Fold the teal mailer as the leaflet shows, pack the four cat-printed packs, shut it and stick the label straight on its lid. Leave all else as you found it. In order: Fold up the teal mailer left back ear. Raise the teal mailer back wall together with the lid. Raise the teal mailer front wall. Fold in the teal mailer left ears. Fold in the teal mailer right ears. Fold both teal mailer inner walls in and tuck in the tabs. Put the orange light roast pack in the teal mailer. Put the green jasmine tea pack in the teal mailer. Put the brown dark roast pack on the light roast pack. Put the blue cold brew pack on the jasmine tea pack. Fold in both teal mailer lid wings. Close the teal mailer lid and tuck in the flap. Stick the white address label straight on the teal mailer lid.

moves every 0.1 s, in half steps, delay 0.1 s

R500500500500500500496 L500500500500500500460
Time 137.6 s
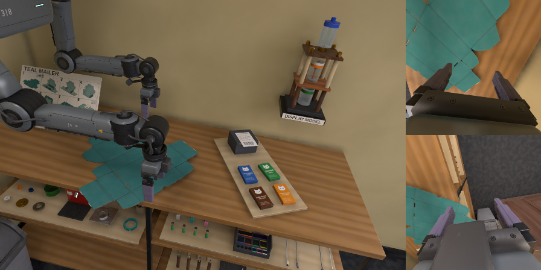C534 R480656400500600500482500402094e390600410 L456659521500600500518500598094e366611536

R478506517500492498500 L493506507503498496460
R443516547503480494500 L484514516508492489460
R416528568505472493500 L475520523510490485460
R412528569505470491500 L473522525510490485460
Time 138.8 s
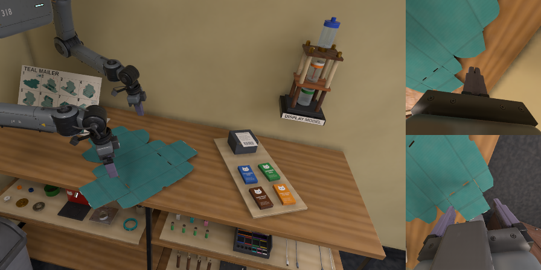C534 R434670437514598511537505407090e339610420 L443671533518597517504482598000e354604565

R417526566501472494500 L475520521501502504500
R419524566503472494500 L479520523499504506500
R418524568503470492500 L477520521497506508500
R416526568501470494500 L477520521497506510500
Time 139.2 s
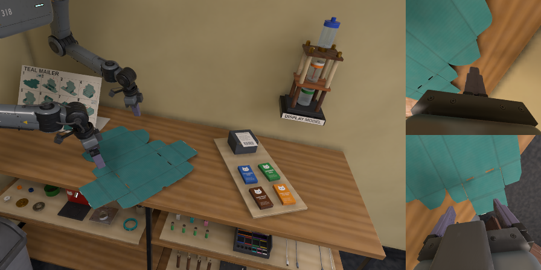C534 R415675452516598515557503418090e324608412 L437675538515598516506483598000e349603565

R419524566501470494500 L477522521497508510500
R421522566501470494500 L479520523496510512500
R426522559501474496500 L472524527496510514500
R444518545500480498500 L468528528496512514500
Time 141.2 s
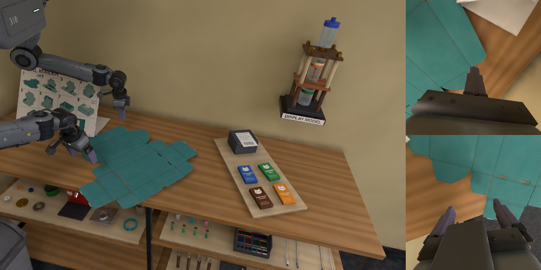C534 R402682457509597524593500464090e356605367 L416684540499599510491490599000e332605520

B528454576
B527455575
B526457571
B524459567
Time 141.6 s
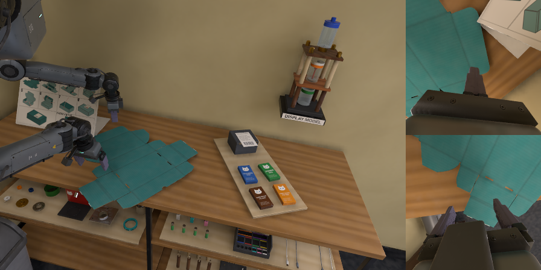C534 R415682448503597526599500486090e390605350 L409684532497599510469490594000e332605493

B521463560
B518468552
B515474543
B511480533
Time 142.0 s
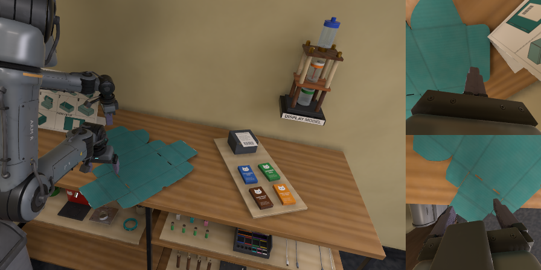C534 R425682443499597526600500504090e421605342 L406684525495599509452490587000e336605472

B507487521
B503494509
B502498506
R498500501 B504495514
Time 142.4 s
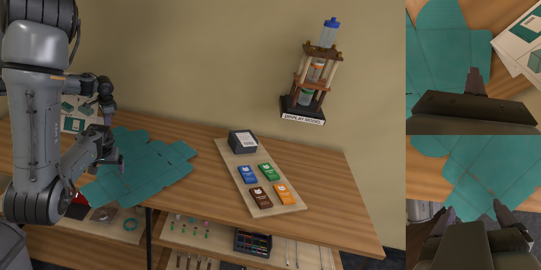C534 R429682442497597526600500510090e432605340 L404684523495599509448490585000e339604464

B508490528
B512485540
B516482551
B519479560
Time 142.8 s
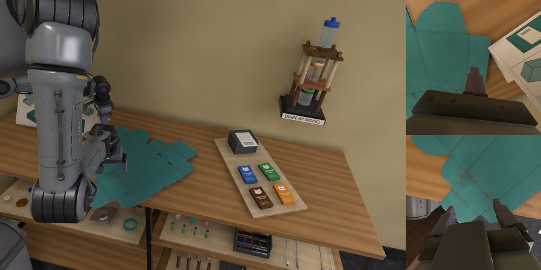C534 R433682444494597525598500521090e449605343 L399684521494599508438490578000e341605455

B521477567
B522475571
B523474574
B523474575
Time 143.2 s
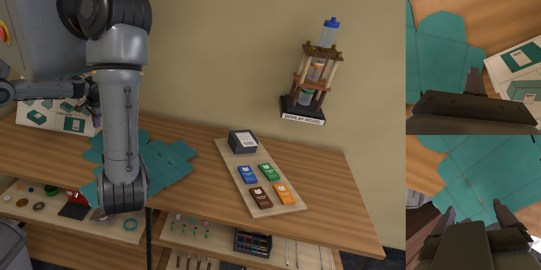C534 R440682448490597524592500539090e470605350 L392684517492599507425490565000e346605443

B522475573
B521476568
B520478562
B517481554
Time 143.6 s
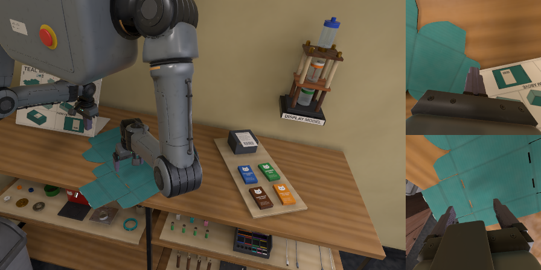C534 R447682453485597521581500558090e498605366 L385684511491599505412490547000e356605429

B513485545
B510488534
B506492522
hold
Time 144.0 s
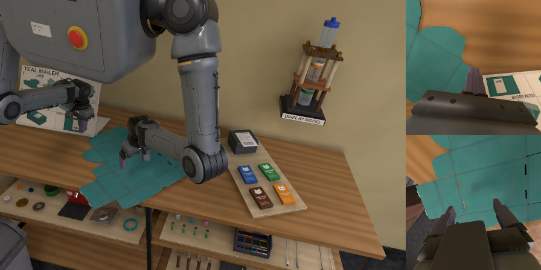C534 R450682458482597519573500568090e514605379 L381684507490599504407490535000e364604421

hold
hold
hold
hold
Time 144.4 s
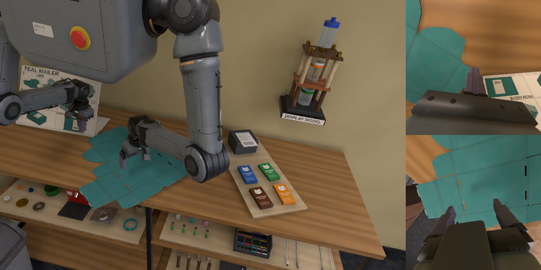C534 R450682458482597519573500569090e515605380 L381684506490599504407490535000e365604420

hold
R504534504500498500500 L502524500500498500500
R510570508500496500500 L504548500
R510582508500496500500 L504556500500498500500
